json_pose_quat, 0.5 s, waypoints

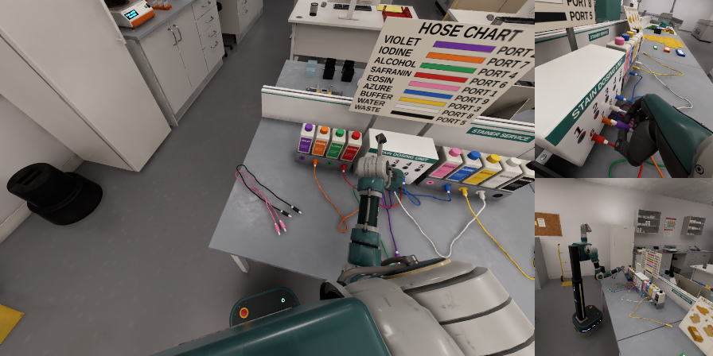R 408 -549 903, 42 -23 -88, -47 -88 1, 2, tips 19 34 106, 18 58 107, 6 45 63, -10 43 56, -22 42 50. Base. Head -15 56. Camera 121 -23 1514, 54 -14 -83, -26 -97 0
{"arm": {"position": [0.408, -0.549, 0.903], "rotation": [0.062, 0.940, -0.234, 0.239], "gripper": 0.002, "thumb": [0.019, 0.034, 0.106], "index": [0.018, 0.058, 0.107], "middle": [0.006, 0.045, 0.063], "ring": [-0.010, 0.043, 0.056], "little": [-0.022, 0.042, 0.050]}, "base": [0.000, 0.000, 0.000], "head": [-0.262, 0.978]}

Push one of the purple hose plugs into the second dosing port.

{"arm": {"position": [0.428, -0.561, 0.902], "rotation": [0.058, 0.943, -0.220, 0.243], "gripper": 0.000, "thumb": [0.020, 0.042, 0.103], "index": [0.019, 0.051, 0.103], "middle": [0.006, 0.046, 0.063], "little": [-0.022, 0.042, 0.051]}}
